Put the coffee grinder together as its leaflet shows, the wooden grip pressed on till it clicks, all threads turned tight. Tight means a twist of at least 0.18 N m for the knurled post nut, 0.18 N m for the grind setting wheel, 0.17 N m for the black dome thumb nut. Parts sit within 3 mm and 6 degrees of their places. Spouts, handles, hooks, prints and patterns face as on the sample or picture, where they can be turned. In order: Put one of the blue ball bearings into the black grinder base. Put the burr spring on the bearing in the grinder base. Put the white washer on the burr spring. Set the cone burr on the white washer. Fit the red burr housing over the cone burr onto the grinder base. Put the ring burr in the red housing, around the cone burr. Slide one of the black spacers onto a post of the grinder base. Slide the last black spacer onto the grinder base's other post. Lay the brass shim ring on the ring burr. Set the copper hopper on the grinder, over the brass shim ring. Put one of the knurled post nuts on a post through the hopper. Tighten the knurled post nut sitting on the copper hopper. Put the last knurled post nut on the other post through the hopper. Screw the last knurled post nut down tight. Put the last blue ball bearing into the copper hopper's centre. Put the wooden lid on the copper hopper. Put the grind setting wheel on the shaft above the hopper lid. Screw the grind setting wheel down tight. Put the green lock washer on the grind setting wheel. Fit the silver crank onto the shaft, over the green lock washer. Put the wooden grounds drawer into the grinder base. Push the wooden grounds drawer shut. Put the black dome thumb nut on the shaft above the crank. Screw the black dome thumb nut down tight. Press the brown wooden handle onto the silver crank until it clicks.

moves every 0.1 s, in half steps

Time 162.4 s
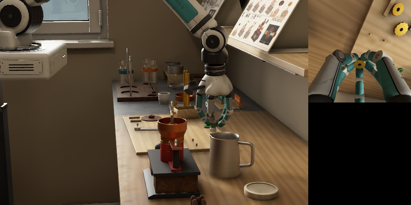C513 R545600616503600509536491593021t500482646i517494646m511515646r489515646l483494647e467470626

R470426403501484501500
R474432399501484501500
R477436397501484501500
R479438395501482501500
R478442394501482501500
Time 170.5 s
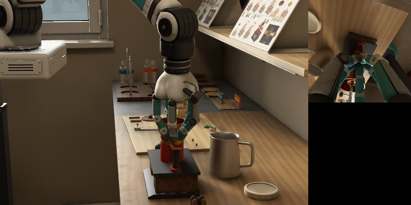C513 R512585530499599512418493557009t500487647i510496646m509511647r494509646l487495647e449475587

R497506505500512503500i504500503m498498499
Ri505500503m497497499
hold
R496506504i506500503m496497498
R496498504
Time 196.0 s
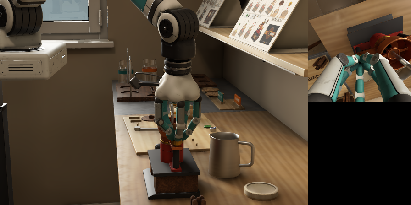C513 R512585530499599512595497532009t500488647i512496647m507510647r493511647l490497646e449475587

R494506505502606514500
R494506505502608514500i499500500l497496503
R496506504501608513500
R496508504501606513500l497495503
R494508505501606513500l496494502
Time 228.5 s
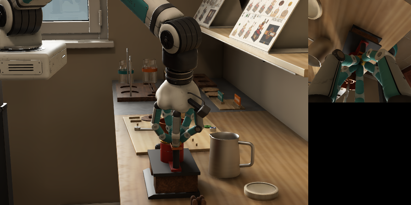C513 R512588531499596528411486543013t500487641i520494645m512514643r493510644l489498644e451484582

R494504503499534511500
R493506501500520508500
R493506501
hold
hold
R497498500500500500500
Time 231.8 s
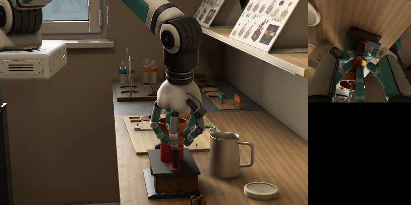C513 R513587531498596528413484547029t500476647i524493646m514520647r489516645l477493647e451484581

R493506507502458490500t500512494i484505492m491486492r507490494l516505492
R496504504502446485500t500518490i476508486m485479485r512482487l524508485
R499500501502450485500m487482487r511484488l519506488
R500500503502462487500t500511494i482504490m492486491r507492494l510504494
R498500504502478493500t500512494i481501490m494485491r510491493l511505493
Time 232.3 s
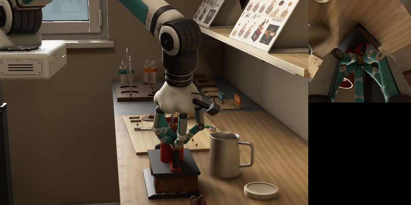C513 R512588531497596529400495508017t500482644i519498644m507516643r489510642l487494642e451485581

R498500504500490497500i480500489m495483490r512491491l512507492
Rt500513493i479499489m495482490r514491491l513508491
Rt500514492i478499488m495481489r515490490l514509490
Ri477499487m495480489r516489489
Rt500515491i476499486m495479488r517489488l516511488
Rt500516490i475500484m495478487r518488486l517511487
Ri474500484m495477486r519488485l517512486
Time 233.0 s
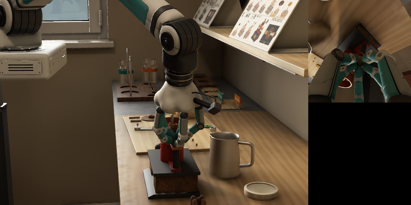C513 R512588531497596529400495506015t500484643i518496644m507515643r490510643l487494643e451485581

Rt500516490i473500483m494476485r519487484l518513485
R498504504500508503500t500511493i476508483m489478483r515483483l520508484
R498502504500520506500
R498504504500528508500
R498504504501530510500
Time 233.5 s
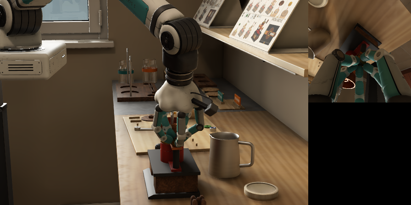C513 R512588531498596529403491521013t500487641i517492644m508515643r492511643l487496643e451485581

R497504503501530510500
R496504504500530508500
R496504504501526507500
R496504504501520507500
R496504504501512504500
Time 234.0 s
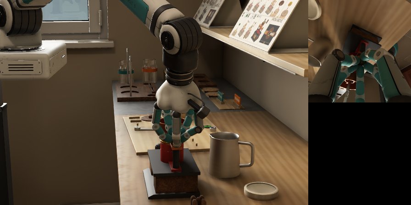C513 R512588531498596528410486541013t500487641i518491644m510515643r493512643l488497642e451485581

hold
hold
R494502503t500511494m486480484r511482484l519504485
Rt500505498i483509489m490486490r507488491l512502492
Rt500496503i496505498m499497499r498500500l498498501
Rt500489505i505501502m504505503r487516511l490495504
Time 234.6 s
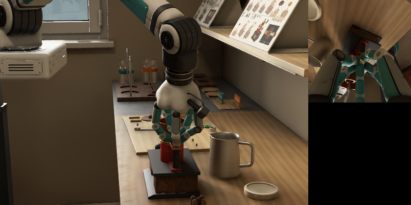C513 R512587531498596529410486542006t500487641i518492644m509515643r499503636l487497642e451484581

Rt500487506i506501503m506506504r486517511l488494505
Rt500487505i506501502m507507503l491497503
R498500504t500495502i504501501m504504501
R498492504500494500500t500500501i501500500m501501500
R498486504500488497500t500502499m499499500r497503501
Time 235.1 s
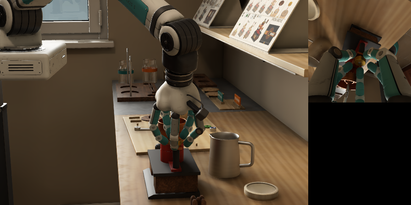C513 R512588531497596529410485541034t500473648i524493647m516521647r488518646l477492646e451485581

R499480501500482494500t500502499r496503501
R497476503500480494500t500502499i498500500r498501501l501500500
R497468503500488494500t500503499i496501498m498498499r502497499l502501499
R494460503500496497500t500507497i490503495m494492496r507491495l509503496
R478460506499496499500t500501500i499500499m499499499r501499499l501500500
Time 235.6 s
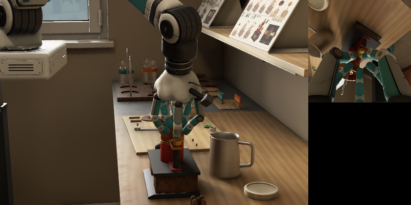C513 R512581531498596529405489529027t500479645i520494645m513517645r488517645l479493645e450481582

R460466512499494499500t500498501i503499502m501502501r498502501l498499502
R436468530496488496500
R423470552493480493500
R429478580489472491500
R445490600488466489500
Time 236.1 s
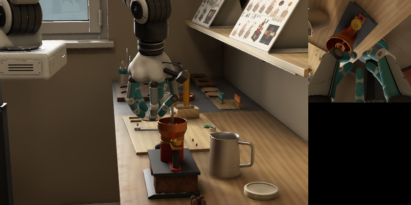C513 R496573542499597524401496514031t500477646i522493647m514519646r486519646l478493647e438460593

R465502617487460488500
R483512625485454489500
R500520629484452491500
R510524628484450491500
R519530623484450491500
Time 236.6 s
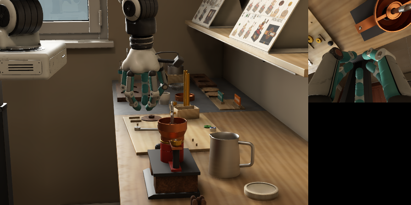C513 R493577576502600509404505471031t500477646i522493647m514519646r486519646l478493647e432445614

R525534620482450492500
R530538618482452495500
R536542615482454495500
R539546610485458498500
R540548604487462498500
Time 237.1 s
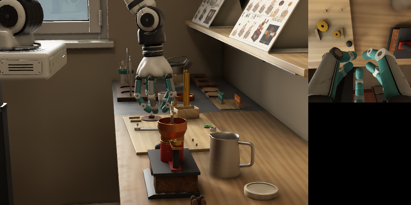C513 R503589607506600493427500431031t500477646i522493647m514519646r486519646l478493647e439445628

R536548588490470498500
R530546570493480498500
R524538548496488498500
R517528528499494499500
R508516512500498500500
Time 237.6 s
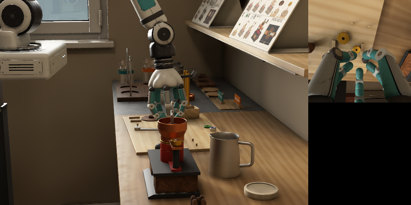C513 R511600625509599487441495420031t500477646i522493647m514519646r486519646l478493647e451452636

hold
hold
hold
hold
hold
R499498496
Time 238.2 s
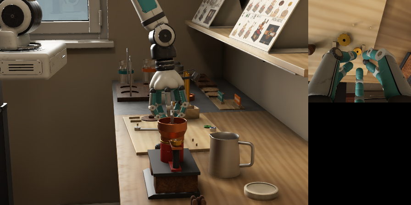C513 R512601625509599487441495419031t500477646i522493647m514519646r486519646l478493647e452453637

hold
hold
hold
R497512497504500502500i499500500l501500500
R499526496507500505500t500505498i493502496m496494497r504495497l507502496
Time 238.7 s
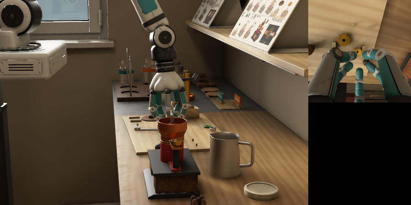C513 R512603625508599489441496419030t500477646i522493647m513519646r486519646l478493647e453454636

R500538494512500508500t500501500i499500500m500499500r500500501l501501500
R499546496516500509500t500502499i496501498m498497498r502497498l504502498
R499546496514500509500t500508496i488504494m493491494r507491494l512504494
R499538496508500506500t500500501i500501500m500500501r501500500l501500500
R499526499t500503499i496502498m497496498r503496498l504501498
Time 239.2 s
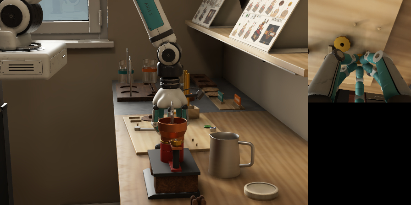C513 R512615624500600500441500419017t500482645i514496643m509513644r491513643l486496643e461462631

R496516501t500495503i508497504m504506504r496506504l492497504
R491506502m504505503
R487502504l492497504
R487500506
R484498509t500499500l498500501
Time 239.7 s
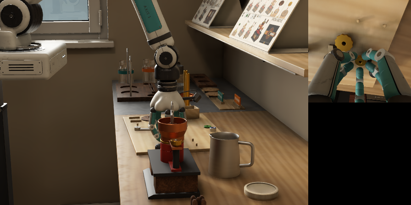C513 R509616626500600500441500419027t500479647i521493646m513518647r487518646l479493647e462463632

R481498509
R481498509
R485498508l501500500
R490498504
hold
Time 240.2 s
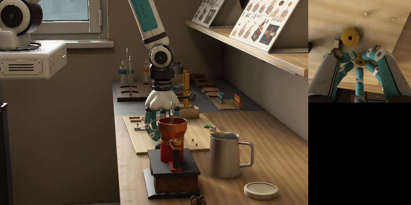C513 R506616628501600499441500419028t500478647i521493646m513518647r487518646l479493647e461462633

hold
hold
R497482500501490499500t500499500i501500500m501501500r499501500l498499500
R497466500501478499500
R499462499500460497500t500499500
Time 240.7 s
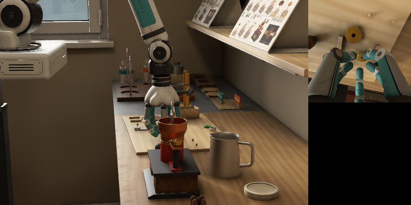C513 R506612628501600500451501413030t500477647i522493646m514519647r487519646l478493647e459459633

R499468499499442496500
R499474499499434496500
R499478499497432494500
R499478499497432494500
R499476499497434494500
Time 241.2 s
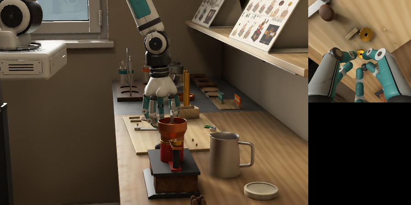C513 R506605628506600501512500401031t500477647i522493646m514519647r486519646l477492647e453454633

R497476497497442494500
R497478497496452496500
R499488499497472497500
hold
hold
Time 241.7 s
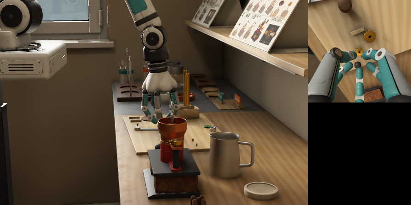C513 R506602627509600501540497409031t500477647i522493646m514519647r486519646l477492647e449451633

hold
R500508500494510503500t500501500m499499500r500499500l501501500
R501522499488520505500
R503538500484524506500
R503548500483526505500
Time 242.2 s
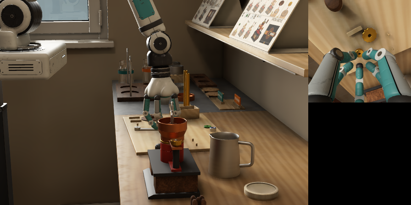C513 R507608627504599490527490404029t500478647i522493646m513518647r486518646l478493647e454455636

R501548499486520502500
R499542499492510500500
R497532500
R499520499
hold
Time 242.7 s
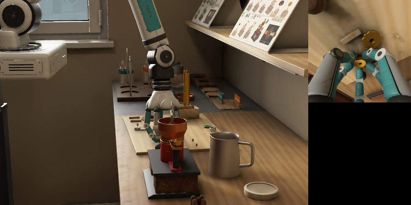C513 R507617627503599485520484403029t500478647i522493646m513518647r486518646l478493647e462463638

R499500499
Rt500502500i499500500m499499500r501499500l502500500
Rt500505500i496501500m497496500r503497500l505501500
Rt500505500l505502500
Rt500505500i496502500m497495500r503496500l506502500
Rt500500499i495502500m500500499r500501500l501500499
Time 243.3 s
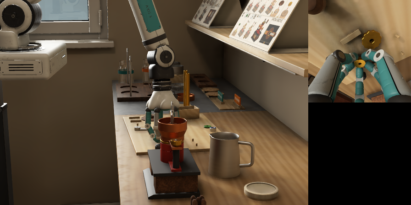C513 R507617627503599485520484403023t500481647i519494647m512516648r488516647l482494648e462463638

Rt500503498i497501498m497496497r502497498l505501497
Rt500507497i493502496m494492495r505493496l509503495
Rt500509496i490503494m492489494r507490494l512504494
Rt500507497i492502496m494491495r506492495l509503495
Rr506493496
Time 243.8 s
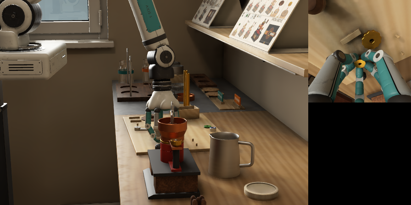C513 R507617627503599485520484403021t500482647i518494646m511515647r488515646l483494647e462463638

hold
Rm493492495
Ri491503495r506492495
R499496499t500507496m493491494l509504495
R497482497l510504495
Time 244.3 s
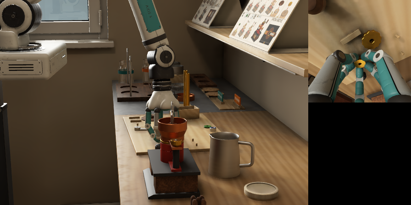C513 R507617627503599485520484403021t500482647i518494646m511515647r489516646l483494646e462463638

R498464491t500508496
R499446474500502500500
R500432455500504500500i490503495r507491495
R500426431500504500500m492490494l511504494
R501426414500506500500t500509496i489504494m492489494r508490494l512504494
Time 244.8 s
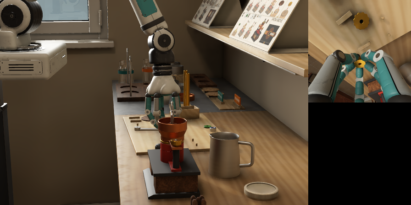C513 R507602618503599485518484403021t500482647i518494646m511515647r489515646l483494647e452453633

R502432404501506501500
R503440401500506500500
R501446397500508500500t500509495m491489493
R502450394499508501500
R503458395499506501500
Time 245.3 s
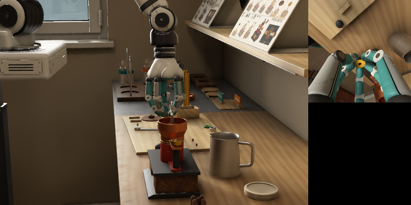C513 R508586590502599486512486402021t500483647i518494646m511515647r489515646l483494647e443449623

R503464401497504500500
R502476415499504499500
R500488431500504500500
R500500452
R499508472
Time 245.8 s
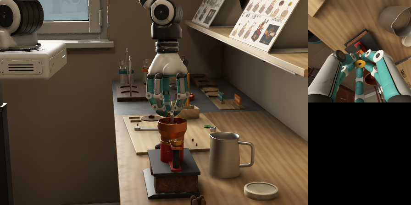C513 R509581569501599486508486401021t500483646i518494646m511515647r489515646l483494647e442451615

R498508489
hold
hold
hold
hold
Ri488503494l511505494
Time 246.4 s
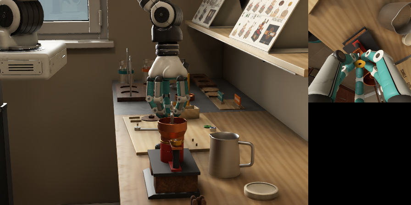C513 R509583567501599485508485401021t500483646i518494646m511515647r489515646l483494647e443451614

R499498501
hold
hold
R497510503499500499500
R496520501
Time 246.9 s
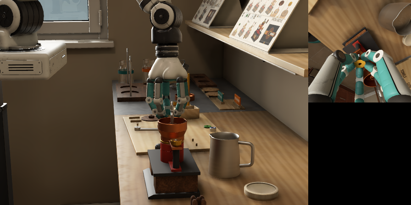C513 R509584567502599485508485402021t500483646i517494646m511515647r489515646l483495647e443452614

R497522500
R497516500
R497508500
hold
hold
hold
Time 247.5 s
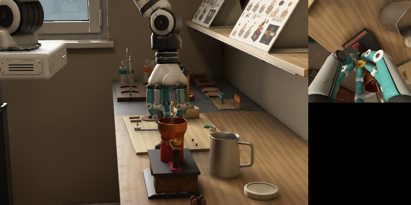C513 R509587567502599485508485402021t500483646i518494646m511516647r489516646l483495647e445453613

R499498501499512499500
R499498501499526496500
R497498500500532494500
R497498500500530494500t500506497i492503496m493492495r506492495l509502496
R497498500500518497500t500502499i497501498m497497498r502497498l503501498
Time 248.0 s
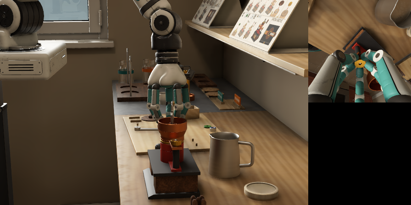C513 R509588567502599484487485402021t500483646i518494646m513515647r489516646l483496647e445453613

R497496500t500499500i500500499m499501500r499500500l499500500
R497494500i500500499m499502500r499500500
R497492500t500499500i501500500r499500500l499499500
R497486503m499502500r499501500l499499500
R498482504t500498500i502499500m500504500r498502500l497499500
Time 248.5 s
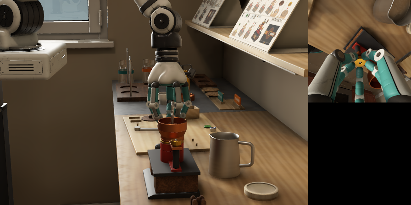C513 R508586567501599484485484402024t500481647i520493646m513516648r488517647l482495647e444452613

R497478505t500497500r499502500l497499500
R498478507t500502500i499501500m497497499r501498500l503500500
R498486510t500505500i495502500m495494499r504495500l505501500
R498496510t500505500i491503500r503495500l505501500
R498500504501496501500t500505500i496502500m496495500r503495500l506501500
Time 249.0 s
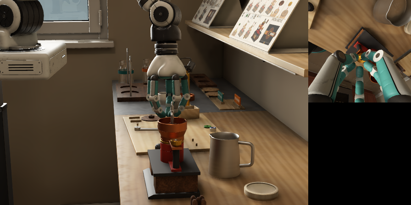C513 R508582569501599484484485402018t500483647i517494647m510514647r489515647l484495647e442450615

R499500496501490501500t500505500i495502500m497496500r503495500l505501500
R500500492503488500500t500503499i496501498m497496498r503496498l505501498
R499500490504488502500t500506497i491503496m494492495r506492495l509503495
R498500491503488503500t500501500i499500500m500499500r501499500l501500500
R497502494501490501500i500500501m501501501
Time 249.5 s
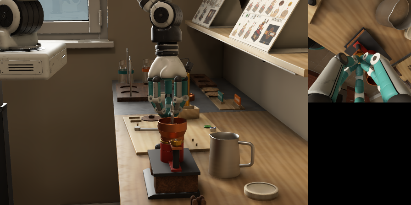C513 R509583568501599487495487401007t500489646i511496646m506509646r493509646l489496646e443451614

R497510497501492501500
R499518499500500500500
R500512500500518497500
R497508500500540494500
R497508500502564493500
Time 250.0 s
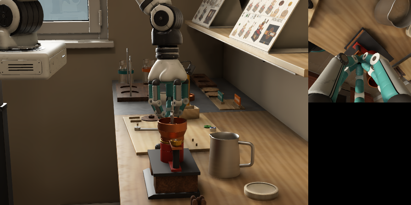C513 R509585567501599487483488402009t500488647i511495646m508510647r493510647l487496647e444452613

R497508500502582490500l502500499
R497508500501590489500i500501501
R497506500501592489500r500499500
R497508500502594487500i500502500
R497508500502594487500
